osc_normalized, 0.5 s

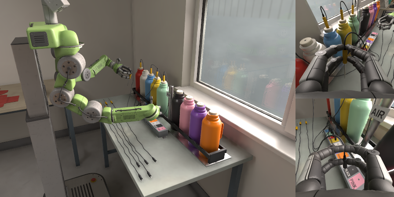R 552 -123 152, 46 79 -41, 88 -46 10, 0, tips 19 -5 129, 18 4 129, -18 10 129, -18 -10 129. L 563 331 273, 60 -70 -38, -79 -60 -14, 1, tips 19 9 146, 18 -8 146, -18 -11 147, -18 13 147. Base. Camera -20 -1279 791, 39 83 -39, 91 -42 -1

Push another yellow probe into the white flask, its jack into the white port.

[0.226, 0.595, 0.304, 0.460, -0.152, -0.146, 1.00, 0.000, 0.000, 0.000, 0.000, 0.000, 0.000, 0.000, 0.000, 0.000, 0.000, 0.000, 0.000, 0.318, 0.185, 0.589, -0.441, -0.195, 0.202, 1.00, 0.000, 0.000, 0.000, 0.000, 0.000, 0.000, 0.000, 0.000, 0.000, 0.000, 0.000, 0.000, 0.000, 0.000, 0.000]
